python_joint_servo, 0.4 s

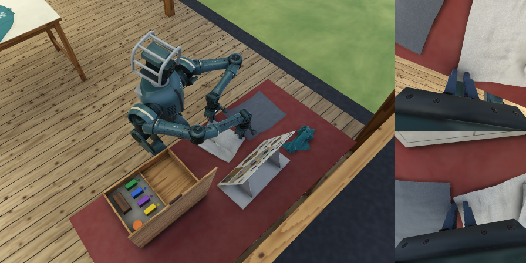R joints 87 -12 -94 50 90 -85 -111, 510 106 14, 0 0 -100, -13 -99 0, 15. L joints 91 44 -101 137 -97 82 86, 291 131 15, 0 0 -100, -13 -99 0, 16. Torso joints 288. Base. Camera 803 -847 1485, -31 48 -82, 86 50 -3
right.servo_j([1.519, -0.202, -1.646, 0.869, 1.574, -1.486, -1.935])
right.gripper.move(0.015)
left.servo_j([1.588, 0.769, -1.756, 2.390, -1.694, 1.439, 1.501])
left.gripper.move(0.016)
torso.move(0.288)
base.move(0.000, 0.000, 0.000)

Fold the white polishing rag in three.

right.servo_j([1.512, -0.201, -1.648, 0.868, 1.570, -1.482, -1.936])
left.servo_j([1.580, 0.770, -1.761, 2.384, -1.704, 1.435, 1.497])
